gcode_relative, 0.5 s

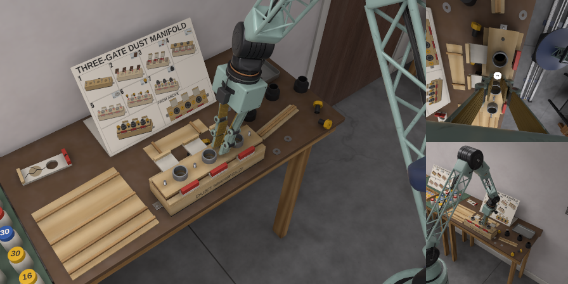R 701 37 120, 0 25 -97, -100 1 0, 22. Camera 69 573 1117, 50 -40 -77, -61 -79 1

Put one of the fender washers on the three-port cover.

G91 G1 X-0.2 Y0.3 Z-5.2 A0.0 B0.0 C0.0 S12.5
